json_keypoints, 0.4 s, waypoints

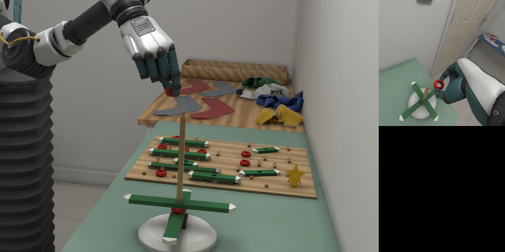R 544 -672 317, 32 12 -94, 37 -93 0, 12, tips 15 29 124, 15 67 125, 7 45 63, -10 42 56, -22 42 51. Base. Camera 532 -1634 513, 5 96 -27, 100 -4 5
{"arm": {"points": [506.5, -686.6, 430.2, 538.6, -657.1, 317.3, 550.2, -686.7, 317.3], "thumb": [15.1, 29.2, 124.2], "index": [15.2, 67.2, 124.9], "middle": [6.8, 44.8, 63.0], "ring": [-10.1, 42.1, 56.1], "little": [-22.0, 41.7, 50.9]}, "base": [0.0, 0.0, 0.000]}

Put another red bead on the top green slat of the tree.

{"arm": {"points": [522.7, -676.0, 417.0, 557.0, -652.1, 304.1, 564.3, -670.7, 304.1], "thumb": [16.2, 46.2, 119.2], "index": [17.5, 50.9, 120.3], "middle": [6.8, 44.8, 62.9], "ring": [-10.5, 41.7, 56.7], "little": [-21.6, 41.7, 50.8]}}
